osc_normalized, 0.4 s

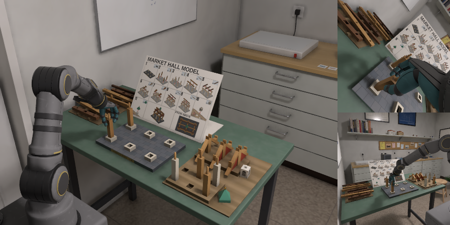R 506 239 106, -1 0 -100, 100 6 -1, 27, tips 12 19 105, 17 59 105, 3 59 106. Base. Camera -295 -701 803, 69 54 -48, 62 -79 0

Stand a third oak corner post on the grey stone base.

[0.003, -0.037, 0.284, 0.000, 0.000, 0.000, 0.31, 0.000, 0.000, 0.000, 0.000, 0.000, 0.000, 0.000, 0.000, 0.000, 0.000, 0.000, 0.000]
